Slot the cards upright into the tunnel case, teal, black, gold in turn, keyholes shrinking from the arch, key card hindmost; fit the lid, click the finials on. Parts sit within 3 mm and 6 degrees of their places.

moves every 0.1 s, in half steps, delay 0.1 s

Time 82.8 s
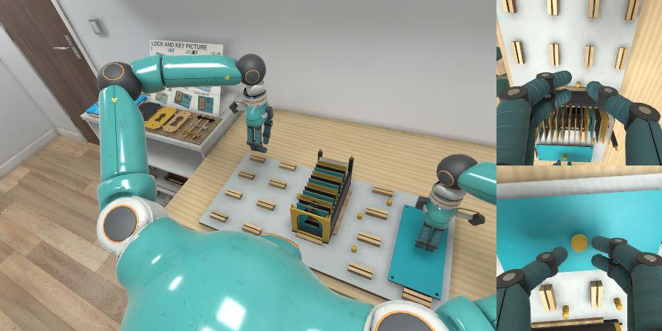C544 R587676349498600496451496413026t500478646i512521647m488521647e611590286 L489636413500600499546501589016t500517645i512484647m488484647e417568399

hold
R500500500
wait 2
R500512500t500502499i500498499m500498499
R500524500t500506498i500496499m500496499
R500530500t500502500i500499500m500498500
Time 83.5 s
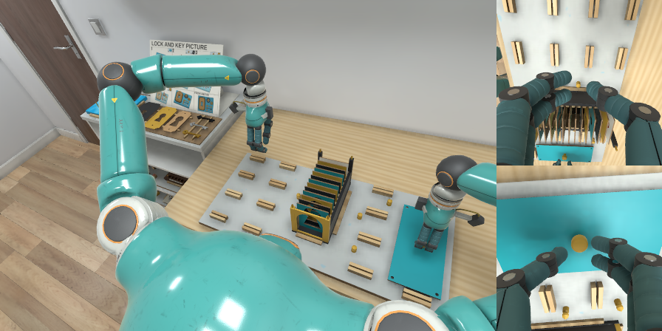C544 R587677349498600496451496413025t500478645i512521646m488521647e611591286 L489636413500600499546501589016t500517645i512484647m488484647e417568399

R500528500t500505499i500497499m500496499
R500518500t500498501i500500501m500500501
hold
Rt500497501
Rt500503500i500496500m500496500
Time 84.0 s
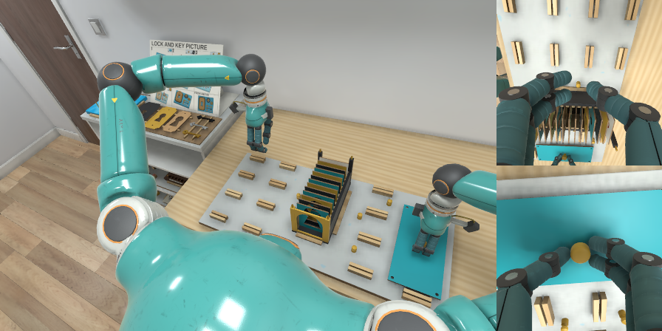C544 R587683349498600496451496413021t500481645i512519647m488519647e611594287 L489636413500600499546501589016t500517645i512484647m488484647e417568399

Rt500505500i500494500m500494500
Rm500494500
Rt500499500i500494500m500494500
Ri500500499m500497500
Rt500512495i500491496m500492496
Rt500524490i500484493m500485493
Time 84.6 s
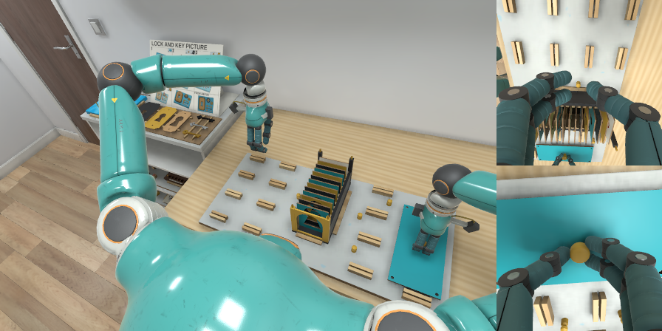C544 R587683349498600496451496413015t500481646i512514647m488513647e611593287 L489636413500600499546501589016t500517645i512484647m488484647e417568399

Rt500531484i500478490m500479489
Rt500528485i500478490
Ri500477489
hold
hold
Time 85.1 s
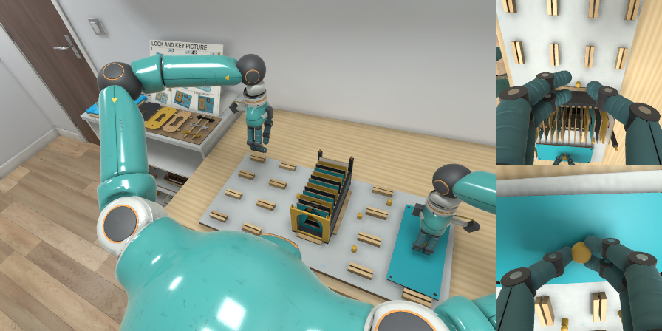C544 R587683349498600496451496413009t500486645i512514646m488512646e611594287 L489636413500600499546501589016t500517645i512484647m488484647e417568399

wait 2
R500496500
R500484500
R499466502
R494438504
R487416508e494464494
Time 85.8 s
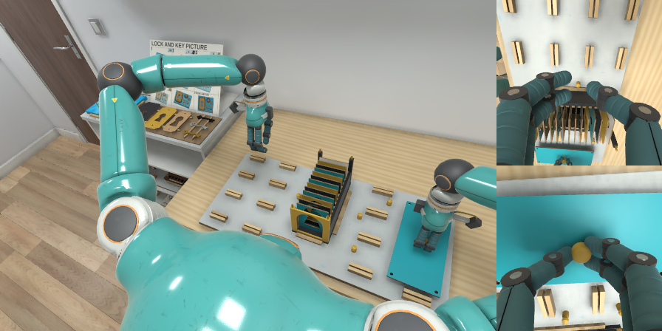C544 R587678349498600496451496413009t500486645i512514646m488512646e611592287 L489636413500600499546501589016t500517645i512484647m488484647e417568399

R471410522e490462511
R457418532e486466529
R442434543e480474550
R431448552e475478565
R423466556e468484578
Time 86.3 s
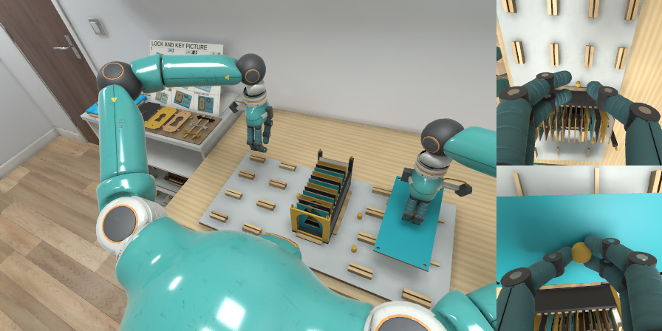C544 R576656358498600497451496413009t500486645i512514646m488512646e608583291 L489636413500600499546500589016t500517645i512484647m488484647e417567399

R421474557
R419474561
R418476560
R418476558e446486574
R420476559
